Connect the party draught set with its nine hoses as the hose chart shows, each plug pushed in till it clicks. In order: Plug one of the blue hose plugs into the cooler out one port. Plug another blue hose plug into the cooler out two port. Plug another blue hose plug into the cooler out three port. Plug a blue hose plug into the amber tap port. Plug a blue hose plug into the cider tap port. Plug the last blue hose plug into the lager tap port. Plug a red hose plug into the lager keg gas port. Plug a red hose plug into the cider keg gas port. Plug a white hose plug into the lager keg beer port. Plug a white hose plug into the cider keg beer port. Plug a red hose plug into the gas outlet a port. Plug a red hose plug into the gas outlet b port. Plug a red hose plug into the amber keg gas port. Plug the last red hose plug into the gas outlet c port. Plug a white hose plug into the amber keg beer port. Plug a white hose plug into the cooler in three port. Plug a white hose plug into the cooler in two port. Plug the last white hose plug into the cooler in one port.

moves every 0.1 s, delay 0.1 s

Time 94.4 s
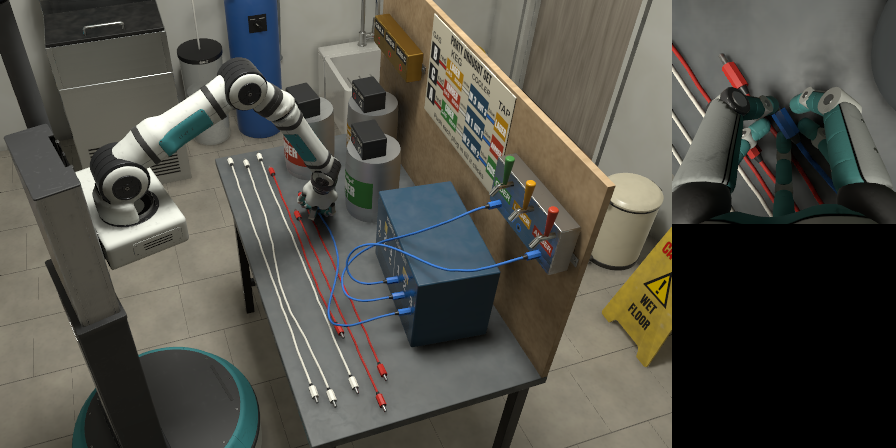C543 R487856657486588545527547416032t500477646i523492645m515519646r486519646l478493646e446715604

R501496495518500505500
R501496495518500505500
R501496495518500505500
R501497496516499505500
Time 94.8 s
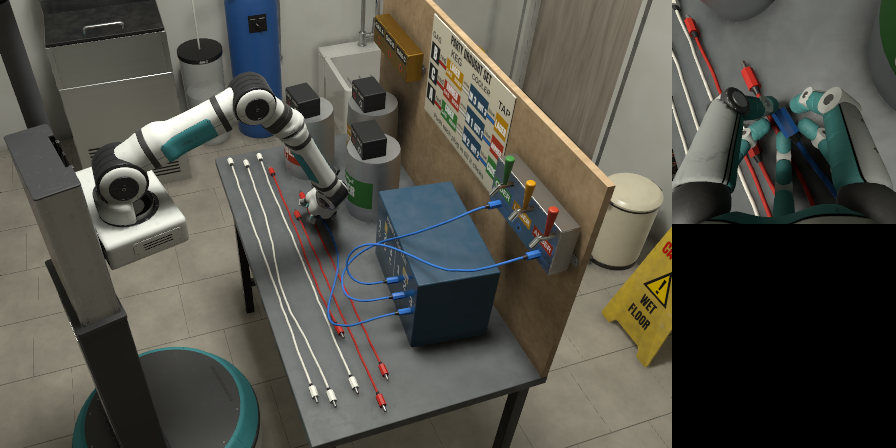C543 R487854656480572566523569432031t500477646i523492645m515519646r486519646l478493646e451720597

R500498497510499503500
hold
hold
Rt500502499i497501500m497497499r502497499l503501499
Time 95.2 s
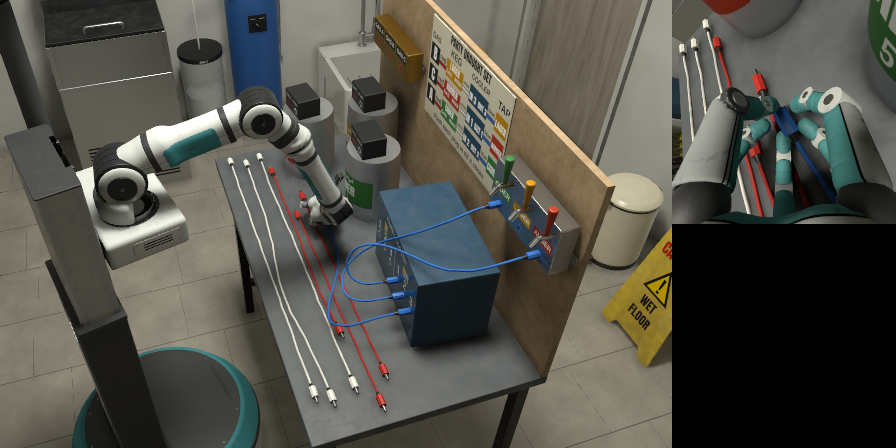C543 R488853655477560576520580443031t500477646i523492645m515519646r486519646l478493646e455726593

R499498499t500509496i488504495m492489494r508490494l512504494
Rt500516491i479507488m486481487r514481487l522507487
Rt500517490i477508485m484480484r516479484l524508485
Rt500508496i490504494m489490492r509490493l511504494
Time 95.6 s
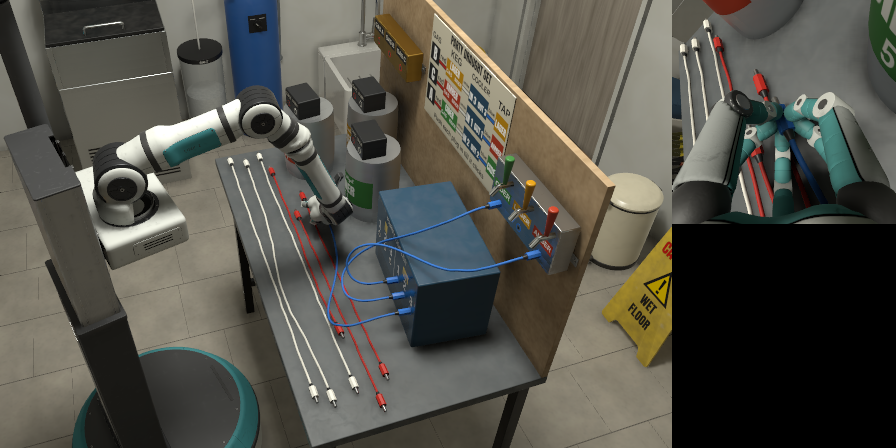C543 R487853655477560576520580443016t500485643i513495641m512511643r489512642l487495642e455726593

R499498499t500506497i492503495m490492493r509492494l509503495
R499497499t500509495i488504493m488490491r511490492l513504492
R500495500t500515490i480507485m483483484r516483484l521507484
R500491499t500518487i476508481m481480479r519479480l525509480
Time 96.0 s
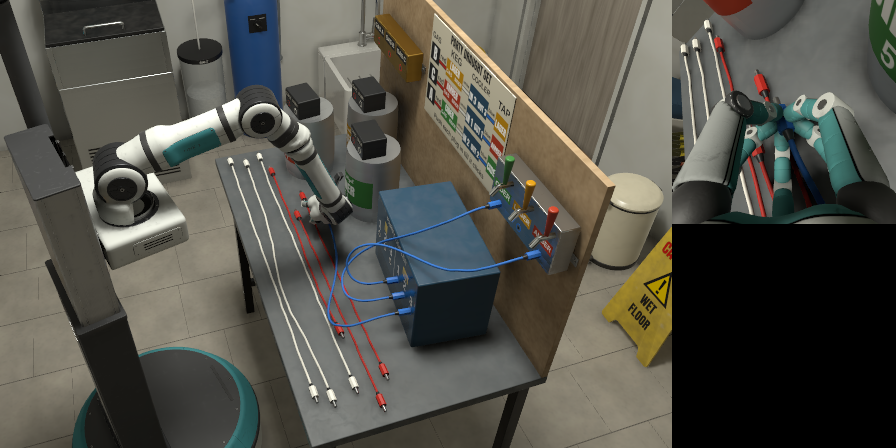C543 R487852655477560576520580443016t500485643i513495641m511511643r489512643l487495642e455725593

R499481498500501500500t500520486i474509478m479477476r520477477l527509477
R500470494500503500500t500520486i474509478m479477476r521477476l527509477
R501462483499507501500t500519486i473509477l528509476
R501458472498510502500m478478476
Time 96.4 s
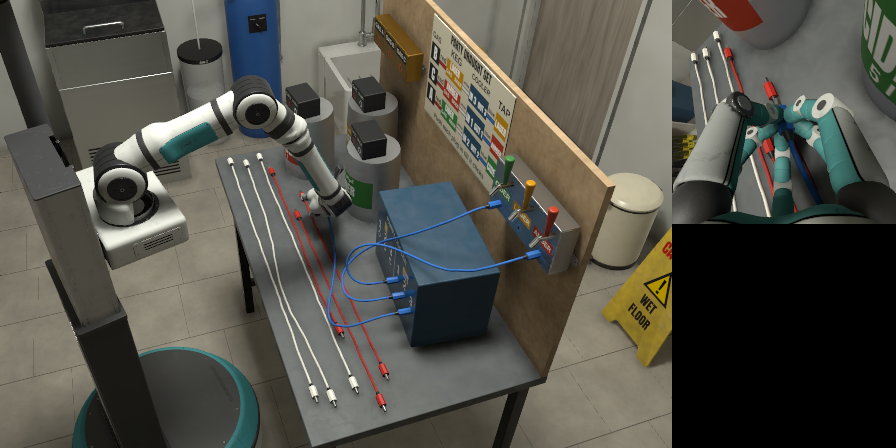C543 R488842653479560577518580442014t500486642i512496641m511511642r489511642l487496641e452718592

R501457462498513503500
R502458456497515503500
R503461453497516503500
R504463452498517502500
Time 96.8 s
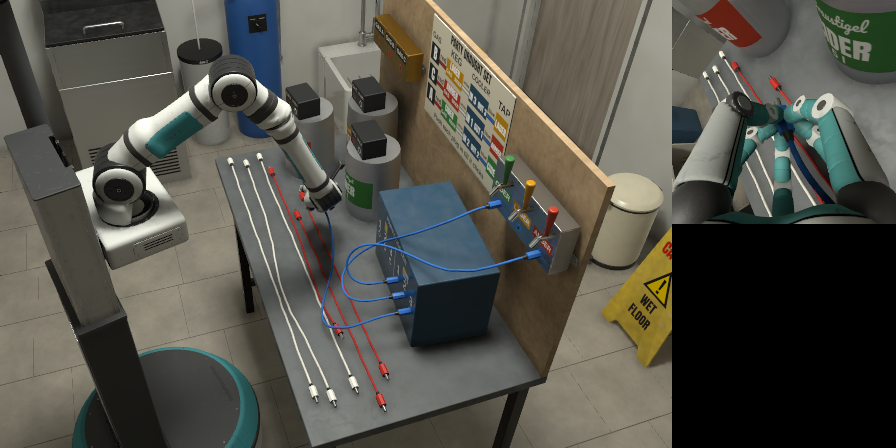C543 R489824636494563577502578437014t500487642i512496641m511511642r489511642l487496641e444699581

R506465451498518502500
R508466450498518501500
R510468449498518500500
R513471449498519500500
